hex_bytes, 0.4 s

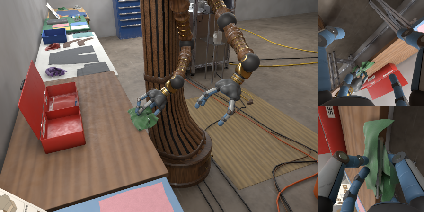R -135 725 1146, -78 56 -28, 61 58 -53, 22, tips 0 -21 175, 22 1 175, 0 20 175, -18 0 175. L 232 608 960, -57 81 -15, 28 2 -96, 160, tips 0 89 179, 90 0 179, 0 -90 179, -90 0 179. Base. Camera 1599, -2 51 86, 100 3 0

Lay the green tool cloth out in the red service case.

7B77BB7A8800800800F8B8008507EB7AA7FA7E47FF7AF7DE8547FF7E68008008008008008002F1800800800800800800800800800800800800800800800
